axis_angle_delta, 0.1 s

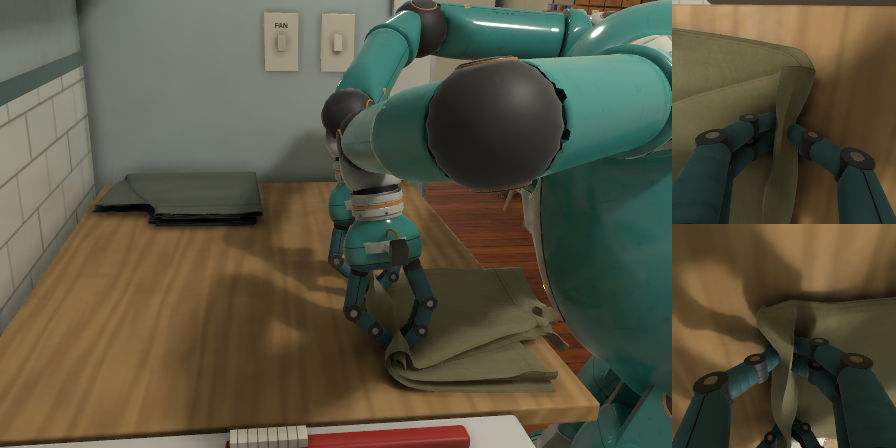R 346 174 23, -20 13 -97, -89 -44 13, 7, tips 0 -12 143, 12 13 145, -12 12 145. L 281 315 23, -20 11 -97, 89 44 -13, 7, tips 0 11 142, 12 -13 145, -12 -13 145. Base. Camera 143 1017 412, 27 -90 -33, -95 -30 2

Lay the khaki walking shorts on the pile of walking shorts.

right position: -0.1 -0.1 -0.3; rotation: -0.94 0.25 0.23 0.3; gripper: 0.0; thumb: 0.0 1.4 -0.6; index: 0.0 -1.1 -0.4; middle: 0.0 -1.2 -0.5
left position: -0.2 0.1 -0.2; rotation: 0.70 0.71 -0.10 0.2; gripper: 0.0; thumb: 0.0 -1.2 -0.5; index: 0.0 1.1 -0.4; middle: 0.0 1.1 -0.4
base: 0.0 0.0 0.0
